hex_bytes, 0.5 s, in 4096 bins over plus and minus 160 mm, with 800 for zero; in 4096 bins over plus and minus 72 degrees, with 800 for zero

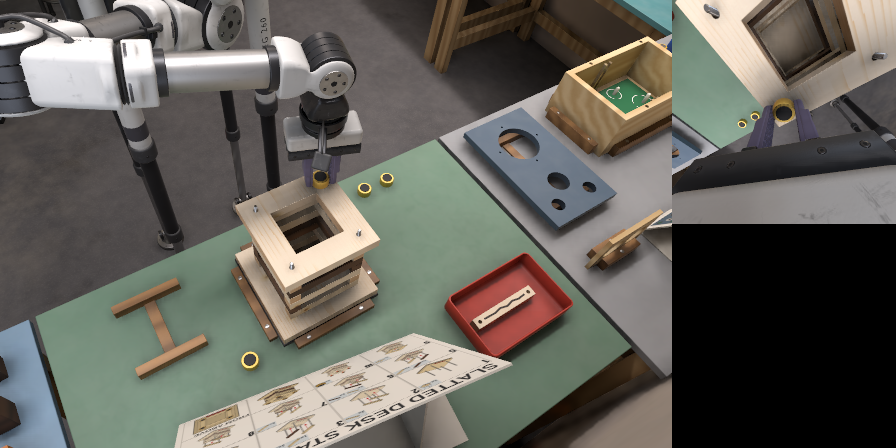R 13 636 523, 0 100 0, -98 0 -21, 29. Base. Camera 841, 5 83 56, 100 -6 0

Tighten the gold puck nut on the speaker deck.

8008008008008008079D8800800800
